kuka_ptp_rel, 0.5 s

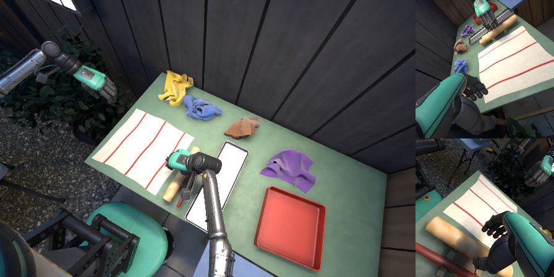R joints 70 60 -86 91 -66 57 107, 456 -211 843, 0 0 -100, 1 100 0, 52, tips 15 14 124, 21 81 125, 4 80 125, -12 81 122, -27 83 109. L joints 55 35 -37 66 84 -84 -67, 567 216 900, -1 0 -100, -16 99 0, 46, tips 15 -16 124, 21 -77 125, 4 -77 125, -12 -78 122, -27 -80 109. Torso joints 286. Base. Camera 307 -365 1560, 41 15 -90, 45 -89 5

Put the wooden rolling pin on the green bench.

R: PTP_REL {A1 -2.25, A2 -1.48, A3 -0.40, A4 -2.43, A5 0.02, A6 -1.73, A7 -2.28}
R: GRIP(51.9)
L: GRIP(45.6)
